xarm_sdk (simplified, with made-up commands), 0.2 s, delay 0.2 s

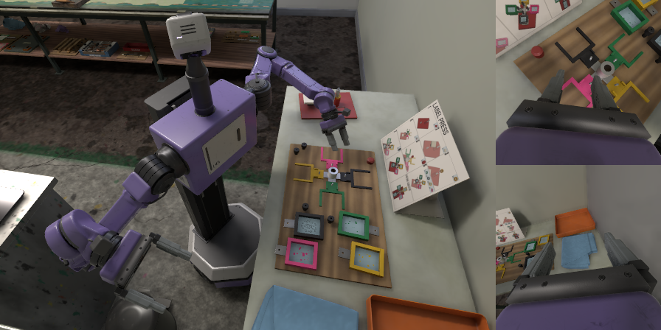R 400 -414 431, 87 34 -36, 37 -93 3, 94. L 376 416 104, 65 -24 -72, -35 -94 0, 52. Base. Camera 645 -428 986, -45 45 -77, 76 65 -5
right.set_servo_cartesian([399.9, -413.6, 431.2, 175.1, -68.7, 26.4])
right.set_gripper_position(850)
left.set_servo_cartesian([375.6, 416.3, 103.5, -179.7, -43.9, -20.8])
left.set_gripper_position(469)
base.move(0.0, 0.0, 0.0)

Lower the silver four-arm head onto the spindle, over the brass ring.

right.set_servo_cartesian([400.1, -413.8, 431.1, 175.1, -68.7, 26.4])
left.set_servo_cartesian([398.0, 351.3, 91.4, -179.7, -43.3, -40.6])
